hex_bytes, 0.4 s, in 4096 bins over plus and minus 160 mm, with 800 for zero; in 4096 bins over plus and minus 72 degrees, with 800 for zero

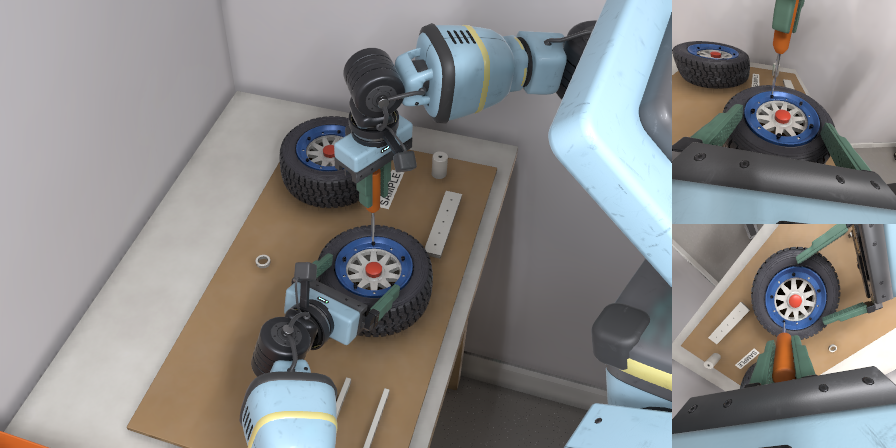R 23 882 870, -1 100 0, -75 -1 -66, 22. L -3 980 786, 52 27 81, 84 0 -54, 110. Base. Camera 1078, -3 74 68, 100 4 0

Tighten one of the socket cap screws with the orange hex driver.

7FF7EF7FF7FC7FC274FFD80080080080080080000F800800800
